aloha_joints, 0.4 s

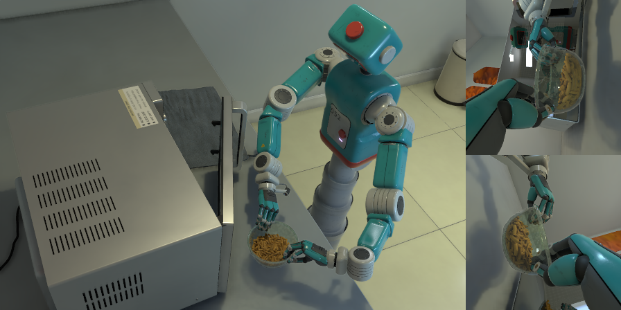R joints 88 -11 -108 46 47 1 29, 454 191 89, 51 40 -76, 18 82 55, 0, tips 10 26 81, 14 33 82, 2 34 84, -9 38 81, -18 37 71. L joints 46 42 2 47 105 -75 -112, 453 299 90, 72 -27 -64, -20 81 -56, 0, tips 10 -31 81, 13 -37 83, 3 -41 82, -8 -45 80, -18 -35 73. Torso joints 389. Camera 944 762 1079, -39 -59 -71, -87 49 6
[0.807, 0.725, 0.040, 0.823, 1.840, -1.315, -1.955, 0.00, 0.010, -0.031, 0.081, 0.013, -0.037, 0.083, 0.003, -0.041, 0.082, -0.008, -0.045, 0.080, -0.018, -0.035, 0.073, 1.532, -0.191, -1.890, 0.804, 0.827, 0.014, 0.497, 0.00, 0.010, 0.026, 0.081, 0.014, 0.033, 0.082, 0.002, 0.034, 0.084, -0.009, 0.038, 0.081, -0.018, 0.037, 0.071, 0.389]

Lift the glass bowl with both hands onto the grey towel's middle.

[0.839, 0.649, 0.181, 0.729, 1.677, -1.388, -2.011, 0.01, 0.016, -0.058, 0.059, 0.012, -0.017, 0.072, 0.003, -0.032, 0.078, -0.008, -0.041, 0.079, -0.018, -0.035, 0.073, 1.501, -0.232, -1.947, 0.714, 0.769, 0.071, 0.594, 0.00, 0.016, 0.057, 0.058, 0.012, 0.015, 0.072, 0.004, 0.021, 0.076, -0.008, 0.030, 0.077, -0.016, 0.042, 0.072, 0.425]
